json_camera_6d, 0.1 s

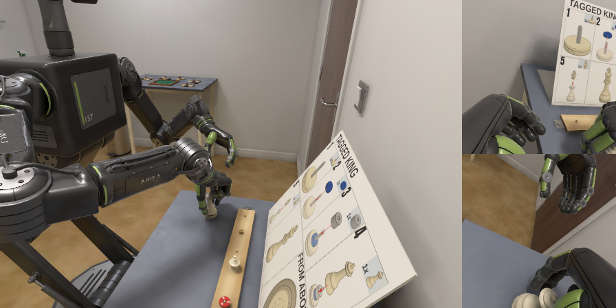R -59 140 746, -2 91 42, 45 -37 81, 36, tips 15 21 124, 24 72 125, 6 72 126, -9 40 66, -22 39 60. L -39 21 851, -10 89 -44, -99 -7 9, 42, tips 15 -19 124, 21 -75 125, 4 -75 125, -12 -76 122, -28 -78 109. Base. Camera 481, 2 -90 -43
{"right": {"position": [-0.059, 0.140, 0.746], "rotation": [-0.894, -0.209, 0.397, 0.448, -0.370, 0.814], "gripper": 0.036, "thumb": [0.015, 0.021, 0.124], "index": [0.024, 0.072, 0.125], "middle": [0.006, 0.072, 0.126], "ring": [-0.009, 0.040, 0.066], "little": [-0.022, 0.039, 0.060]}, "left": {"position": [-0.039, 0.021, 0.851], "rotation": [-0.050, -0.449, -0.892, -0.994, -0.069, 0.090], "gripper": 0.042, "thumb": [0.015, -0.019, 0.124], "index": [0.021, -0.075, 0.125], "middle": [0.004, -0.075, 0.125], "ring": [-0.012, -0.076, 0.122], "little": [-0.028, -0.078, 0.109]}, "base": [0.000, 0.000, 0.000]}

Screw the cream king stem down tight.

{"right": {"position": [-0.058, 0.140, 0.747], "rotation": [-0.997, -0.046, 0.058, 0.072, -0.428, 0.901], "gripper": 0.036, "thumb": [0.015, 0.022, 0.124], "index": [0.024, 0.072, 0.125], "middle": [0.006, 0.072, 0.126], "ring": [-0.010, 0.040, 0.066], "little": [-0.022, 0.039, 0.060]}, "left": {"position": [-0.039, 0.022, 0.851], "rotation": [-0.050, -0.449, -0.892, -0.994, -0.069, 0.090], "gripper": 0.042, "thumb": [0.015, -0.018, 0.124], "index": [0.021, -0.076, 0.125], "middle": [0.004, -0.075, 0.125], "ring": [-0.012, -0.077, 0.122], "little": [-0.028, -0.077, 0.109]}, "base": [0.000, 0.000, 0.000]}
